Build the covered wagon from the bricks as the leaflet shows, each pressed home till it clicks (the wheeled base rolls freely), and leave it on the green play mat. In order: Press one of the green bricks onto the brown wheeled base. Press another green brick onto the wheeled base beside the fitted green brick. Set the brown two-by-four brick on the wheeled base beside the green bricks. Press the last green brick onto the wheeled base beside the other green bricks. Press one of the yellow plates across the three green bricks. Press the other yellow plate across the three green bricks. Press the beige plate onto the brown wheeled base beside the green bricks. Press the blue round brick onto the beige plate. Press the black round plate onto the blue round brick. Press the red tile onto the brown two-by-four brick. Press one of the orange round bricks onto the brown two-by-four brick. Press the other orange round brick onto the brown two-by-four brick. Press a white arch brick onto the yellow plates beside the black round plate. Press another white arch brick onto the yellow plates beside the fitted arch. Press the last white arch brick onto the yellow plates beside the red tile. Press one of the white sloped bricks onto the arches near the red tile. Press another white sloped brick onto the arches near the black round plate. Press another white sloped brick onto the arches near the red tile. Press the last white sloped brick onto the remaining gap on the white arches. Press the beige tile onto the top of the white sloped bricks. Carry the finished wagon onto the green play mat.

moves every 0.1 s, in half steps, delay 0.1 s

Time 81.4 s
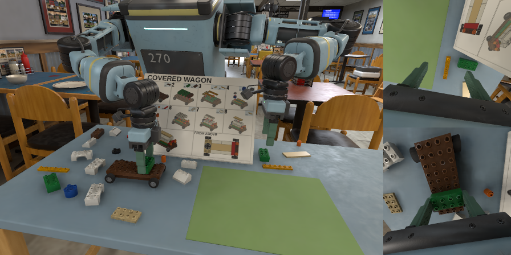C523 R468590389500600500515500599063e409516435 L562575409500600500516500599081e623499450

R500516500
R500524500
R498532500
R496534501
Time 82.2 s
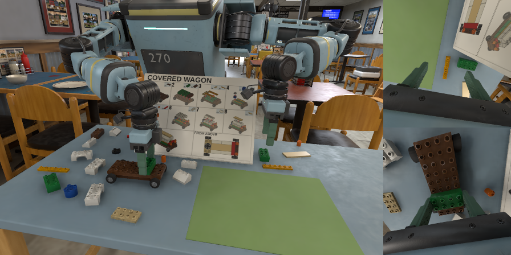C523 R469591389501600499515500599063e410517435 L562575409500600500516500599081e623499450

R494514501 L516510509500500502500
R494502501500500502516 L537522521501500504500
R496500501 L556542536502500508500
R500498500500500500500 L562558545502500508500e514496583
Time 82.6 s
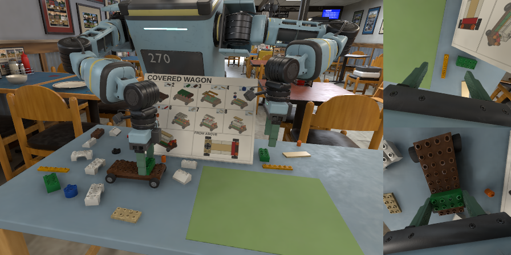C523 R468591389501600500515500599071e409517435 L565577411499600500516500599081e625500456

R500498502 L539560554502500508500e504482554
R500498500 L508552553501500506500e501476518
R498490500 L484536544501500504500e500478492
R500478500 L473518530501500504500e499488482
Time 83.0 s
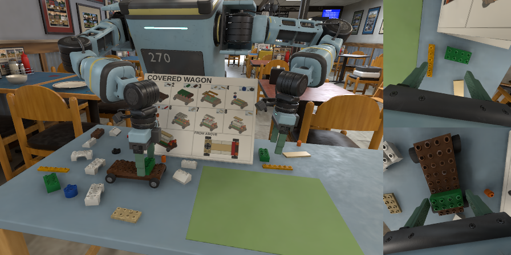C523 R468590390501600499515501599079e409517435 L574589422493600501516500599081e627497468

R500466498 L480506514e499492484
R497468505500504500503
R481478520500524500500
R463492542500548500500
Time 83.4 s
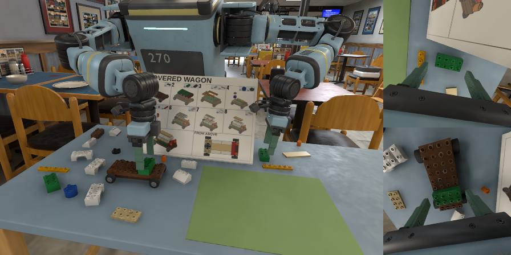C523 R468584390501600499516501599082e407513434 L570591426491600501516500599081e626495465

R446498559502570500500
R435498572502584500500
R430500579502592500500
R432500579500592500500e415504545
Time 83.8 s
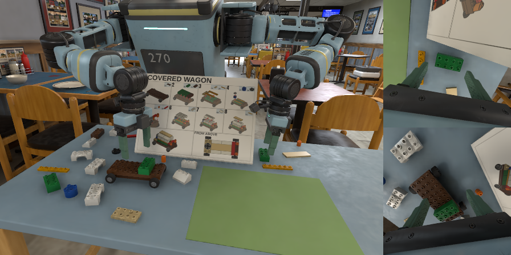C523 R458583401501600499560500580082e392514439 L570591426491600501516500599081e626495465

R431500577500592502500
R431502577502592502500
R430504579502594500500
R429504577502594500500
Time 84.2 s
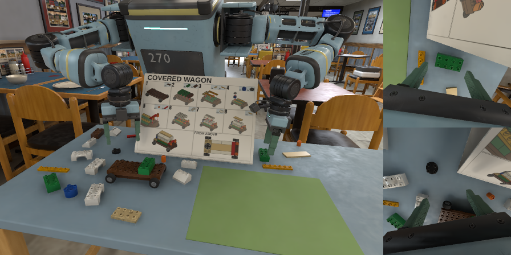C523 R443583418500600499597501525082e374516450 L570591426491600501516500599081e626495465

R431506577502594500500
R432508579502594500500e435506582
R431508577500592500500
R431510577502592502500
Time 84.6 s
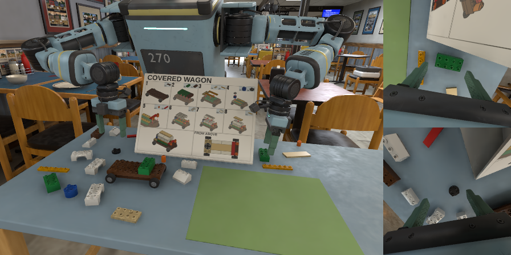C523 R426585437500600499586499449082e355519473 L570591426491600502516500599081e626495465

R433512576502592500500
R433514574502592500500
R440516567502584500500e464486599
R448516559502572502500
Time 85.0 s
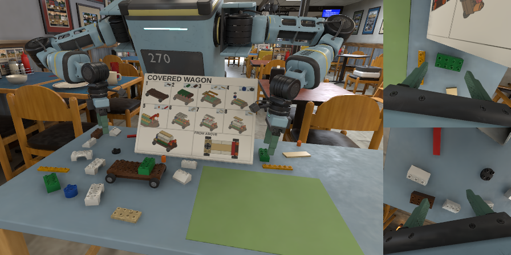C523 R411587453500600500535500406082e346518496 L570591426491600501516500599081e626495465

R462514544500554502500
R473512530500538500500
R487508515500518500500
R495502505500506500500
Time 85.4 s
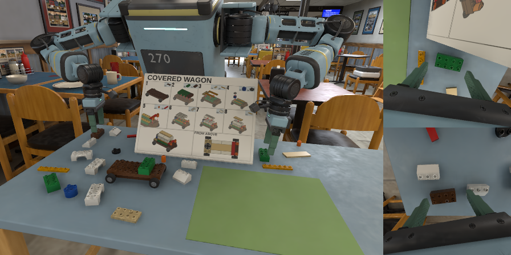C523 R404590461500600500501500400082e344516506 L570591426491600501516500599081e626496465

R500500500 L500500500
hold
L500502500
L496512503500502500500
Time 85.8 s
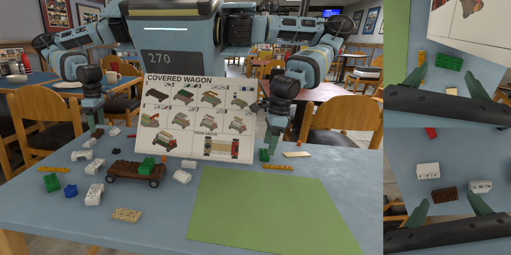C523 R404590462500600499498499400082e344516507 L570591426491600501516500599081e626496465

L491524504500504500500
L492534502e494498460
L498536500e494498458
L500528500e495502473
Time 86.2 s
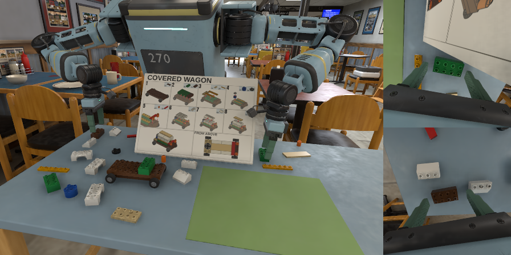C523 R404590462500600499498499400082e344516507 L569597426491600502518500598081e626496460

L500514500e497502486
L500506500e500500492
Le501500496
L500500500
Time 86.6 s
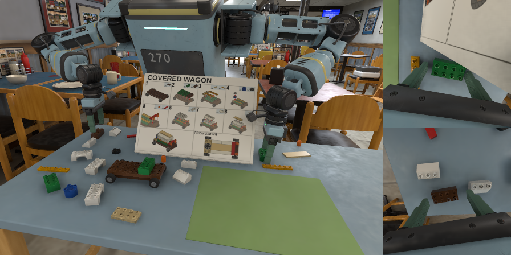C523 R404590462500600500498500400082e344516507 L569600426491600502518500598081e625496455

L500498500500500500470
hold
hold
hold
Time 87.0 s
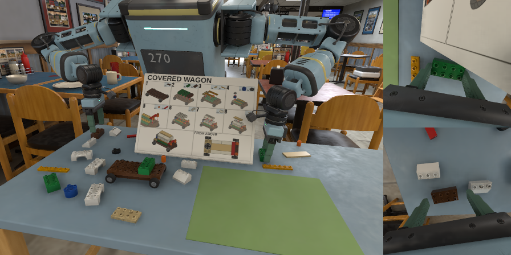C523 R404590462500600500498500400082e344516507 L569600426491600502518500598063e625496456

hold
hold
L500486500
L503472495500504500500
L518470478500522500500
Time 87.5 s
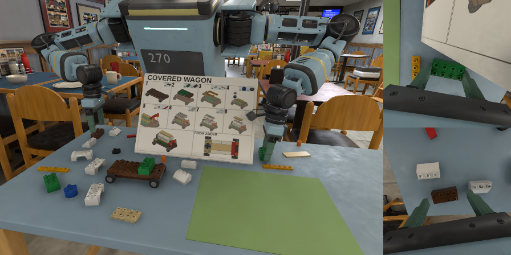C523 R404590462500600500498500400082e344516507 L569597426491600502519500598063e625495458

L526476456500544500500
L490472441500564500500
L440466434500578498500
L403468443500586498500
